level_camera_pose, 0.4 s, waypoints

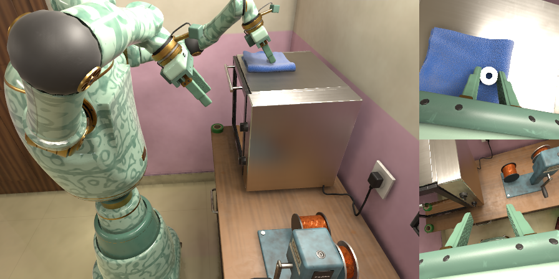R -22 299 590, 59 81 1, 3 0 -100, 61. L 205 332 923, 52 86 2, 4 0 -100, 29. Camera 1557, -2 60 80, 100 4 0
R495575398559581501503500400061 L551583481552586502504500400029

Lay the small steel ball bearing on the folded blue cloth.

L551584481552585502504500400017
